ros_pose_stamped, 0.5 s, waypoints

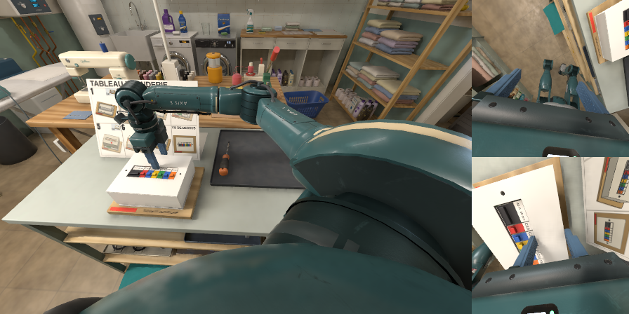R 537 -156 106, 0 2 -100, 65 -76 -2, 55. L 341 161 327, 0 0 -100, 0 -100 0, 110. Base. Head -45 44. Camera 87 -58 490, 51 -51 -70, -71 -71 0
right_pose: {position: {x: 0.5368, y: -0.1561, z: 0.1056}, orientation: {x: -0.938, y: -0.347, z: -0.004, w: 0.010}}
right_gripper: {position: 0.0553}
left_pose: {position: {x: 0.3410, y: 0.1607, z: 0.3266}, orientation: {x: 1.000, y: 0.000, z: 0.000, w: 0.000}}
left_gripper: {position: 0.1100}
base: {forward: 0.0000, left: 0.0000, turn_left: 0.000}
head: {pan: -0.787, tilt: 0.772}

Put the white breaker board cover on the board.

right_pose: {position: {x: 0.5368, y: -0.1561, z: 0.1066}, orientation: {x: -0.938, y: -0.347, z: -0.006, w: 0.006}}
right_gripper: {position: 0.0655}
left_pose: {position: {x: 0.3414, y: 0.1608, z: 0.3263}, orientation: {x: 1.000, y: 0.000, z: 0.000, w: 0.000}}
